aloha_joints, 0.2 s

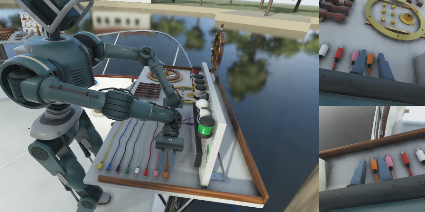R joints 89 10 -125 66 75 -103 -32, 528 -245 918, -1 -81 -59, -100 1 1, 27. L joints 88 9 -124 65 74 -104 -33, 530 237 919, 0 81 -59, 100 -1 -1, 27. Torso joints 440. Base. Camera 516 -734 1494, -6 85 -52, 99 10 6
[1.539, 0.162, -2.161, 1.143, 1.284, -1.813, -0.572, 0.24, 1.547, 0.175, -2.181, 1.152, 1.301, -1.806, -0.561, 0.24, 0.440, 0.000, 0.000, 0.000]

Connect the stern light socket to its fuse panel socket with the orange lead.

[1.503, 0.149, -2.167, 1.103, 1.266, -1.788, -0.580, 0.24, 1.513, 0.167, -2.186, 1.124, 1.285, -1.787, -0.557, 0.24, 0.440, 0.000, 0.000, 0.000]
